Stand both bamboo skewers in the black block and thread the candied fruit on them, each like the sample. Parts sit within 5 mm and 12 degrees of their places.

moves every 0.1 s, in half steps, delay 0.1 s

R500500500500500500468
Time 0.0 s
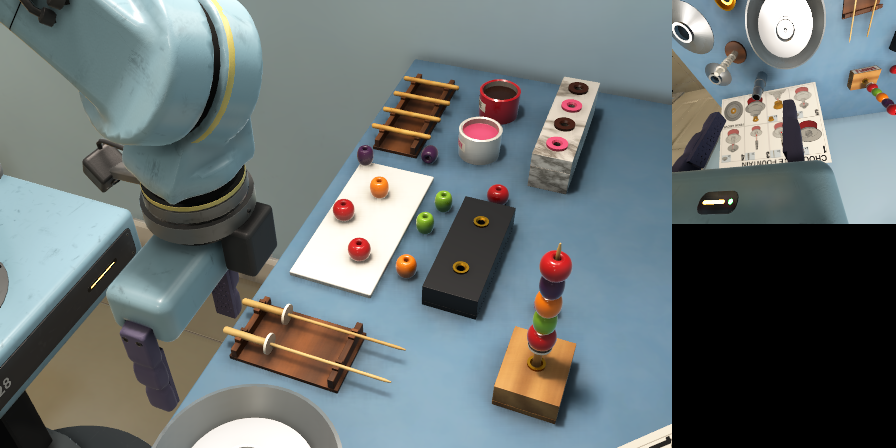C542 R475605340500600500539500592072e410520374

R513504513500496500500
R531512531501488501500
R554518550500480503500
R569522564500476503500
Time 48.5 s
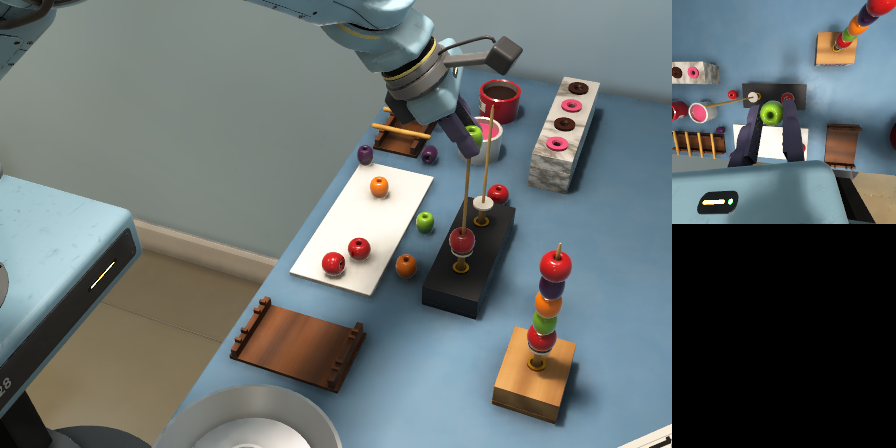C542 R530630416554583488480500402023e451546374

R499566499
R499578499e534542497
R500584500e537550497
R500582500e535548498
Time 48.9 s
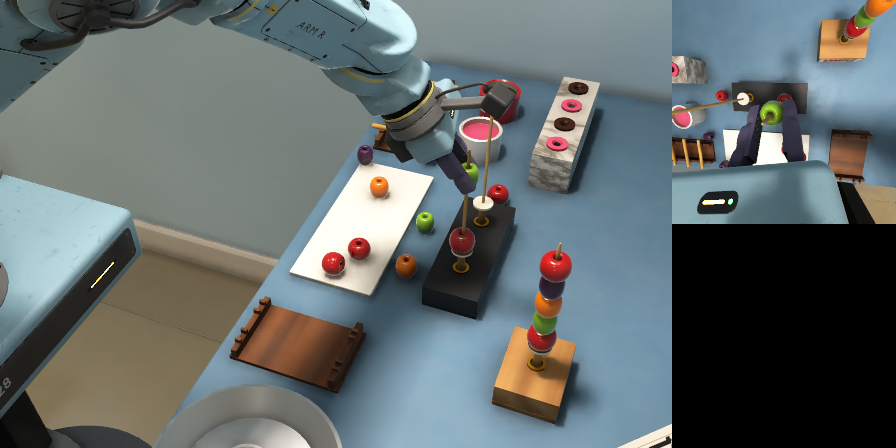C542 R530643415554583488480500402023e457553374

R499566501
R499550499
R499526499
hold
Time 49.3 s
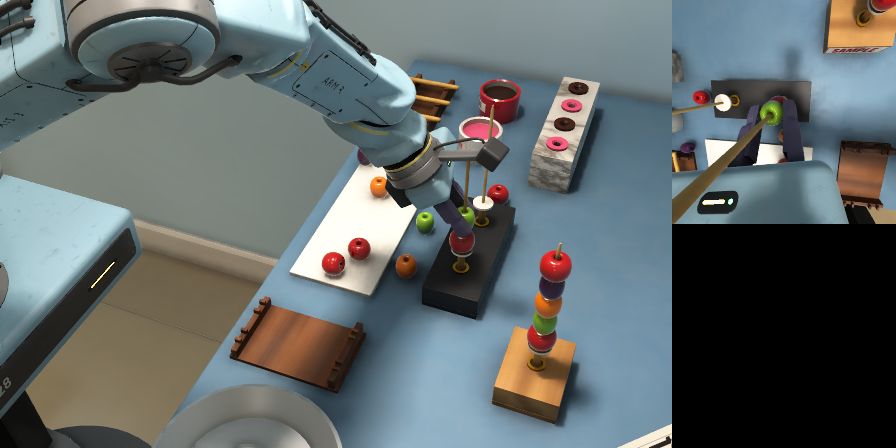C542 R530659415554583488480500402023e463562375

hold
hold
R500500500500500500517
hold
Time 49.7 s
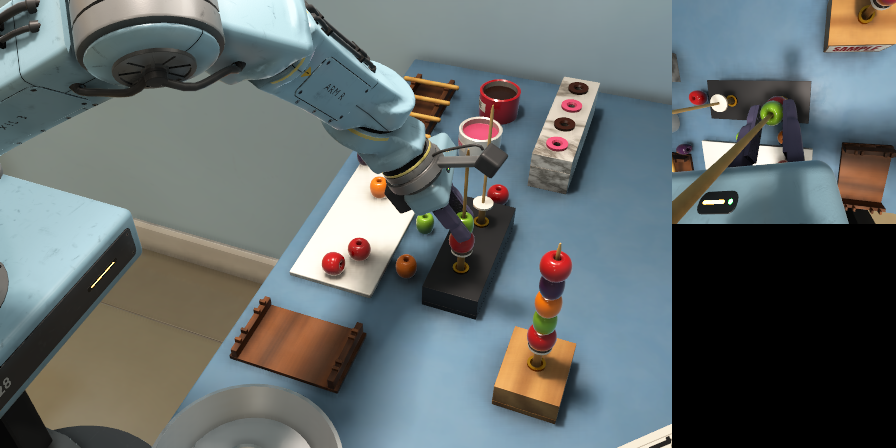C542 R530660415554583488480500402023e464562374

hold
hold
hold
hold
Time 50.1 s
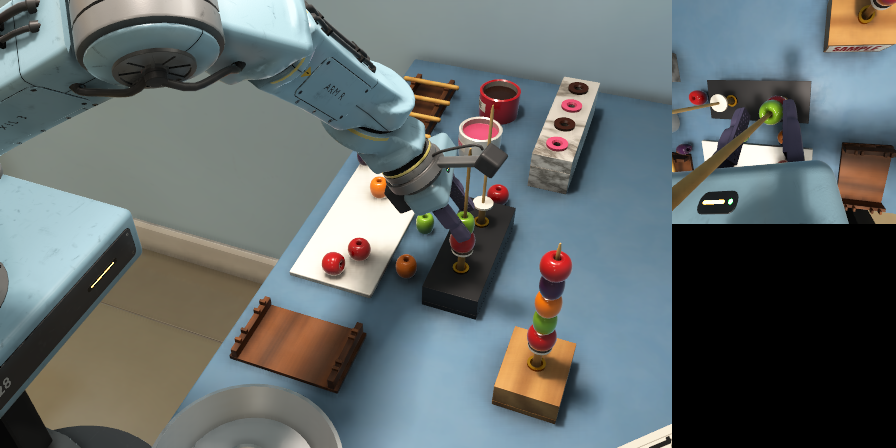C542 R530660415555583488480500402040e464562375

R487480499
R475462500
R465460505500502500500
R460474509501504501500
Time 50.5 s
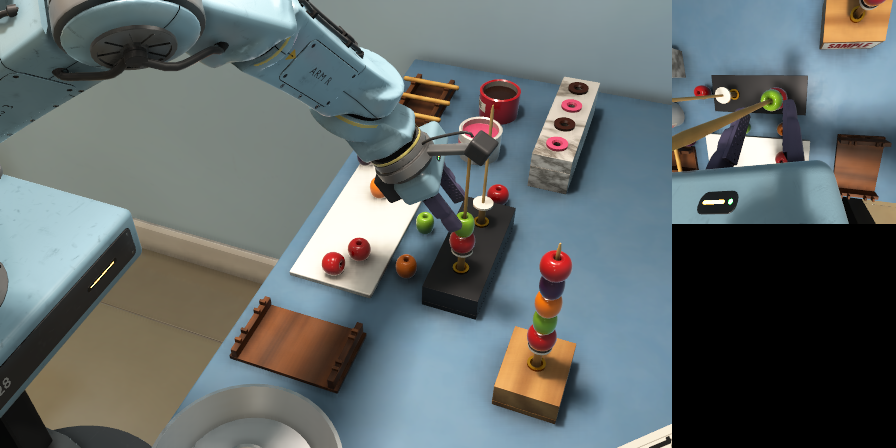C542 R526654415555583488480500402040e461558374

R455510515501510504500
R452548520501516507500e520522517
R447574526502520510500e534544522
R445576525501520507500e536548529
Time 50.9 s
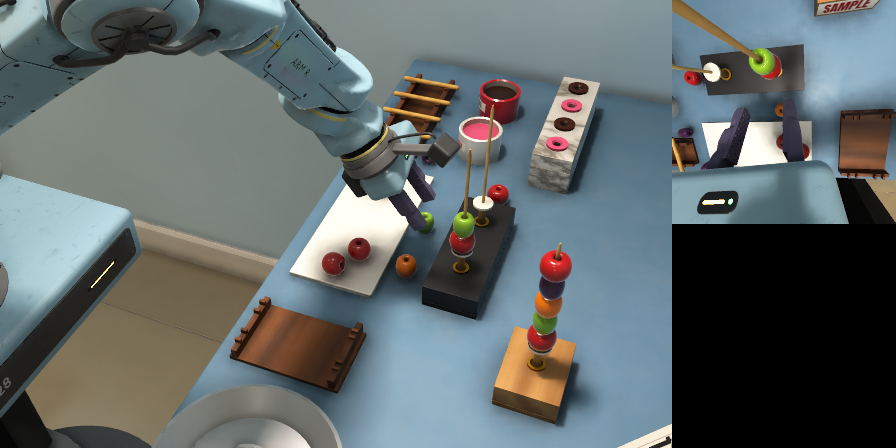C542 R516659419550585485471500404040e460557377

R454564522501516507500
R469544514501512504500
R485522507
hold
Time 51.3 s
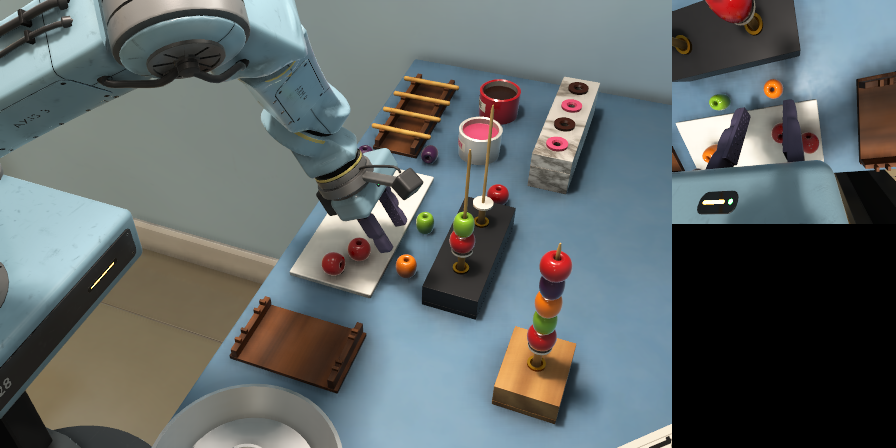C542 R507672423545587480460500408040e467565382

R500500500
hold
R501502499
R507516496501500501500
R514532491
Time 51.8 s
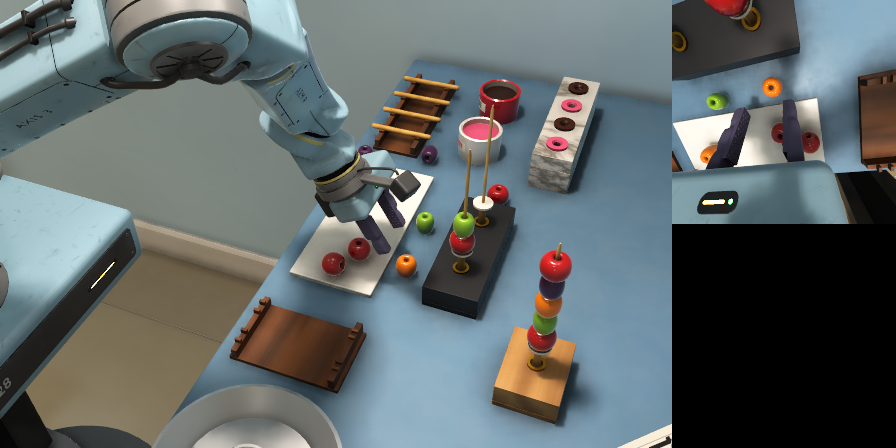C542 R507672423545587481460500408040e467566382

R520540491
R517540494
R516532496
R513522498e510524496
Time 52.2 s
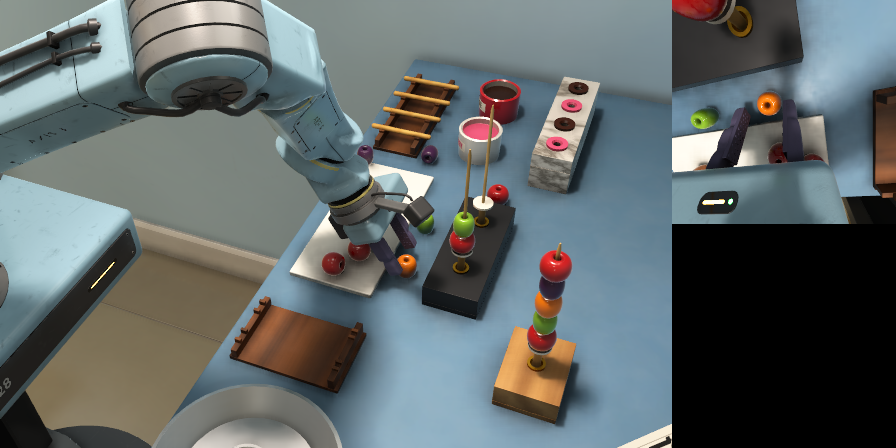C542 R511680422544588481460500408040e470573382

R507514499
hold
hold
R500500500500500500484
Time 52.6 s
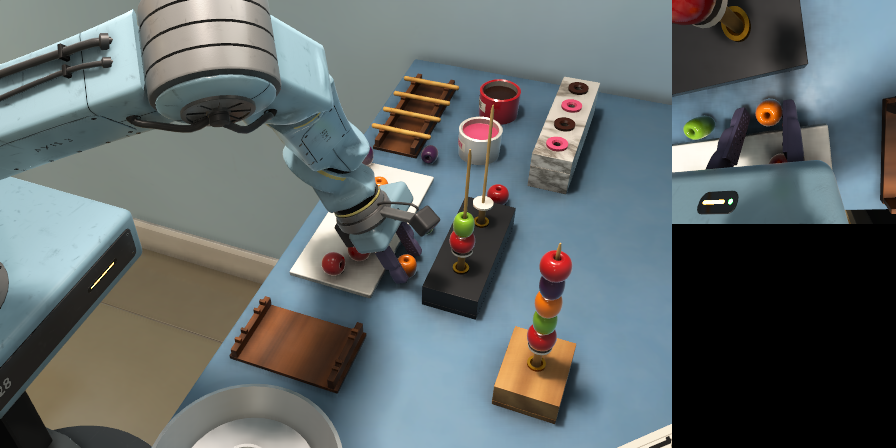C542 R513683421544588481460500408040e472576382

hold
hold
hold
R500500500500500500496
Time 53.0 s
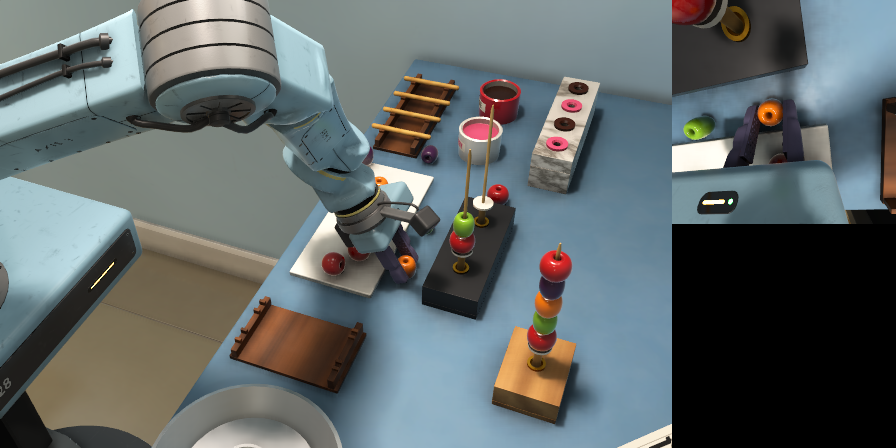C542 R513683421544588481460500408027e472576382

hold
hold
R500474500
R503444500
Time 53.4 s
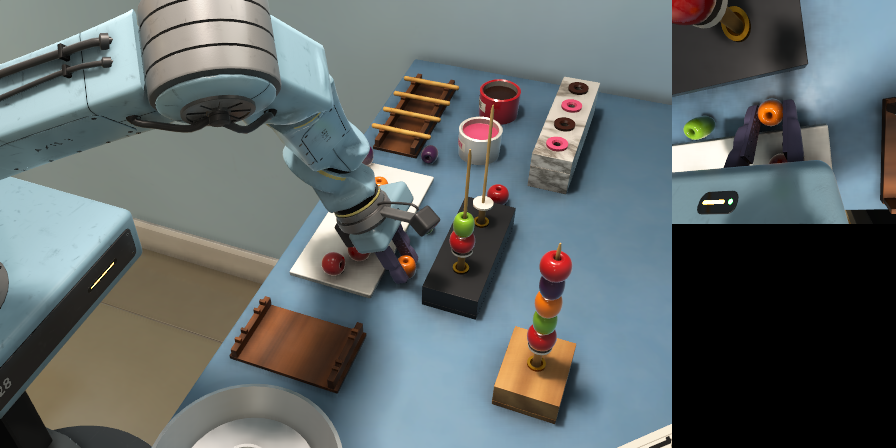C542 R513683421544588481460500408026e472576382

R506418497500496500500
R510406496499492501500e460432481
R514396494500488500500e455430478
R517396494500488500500e452432478
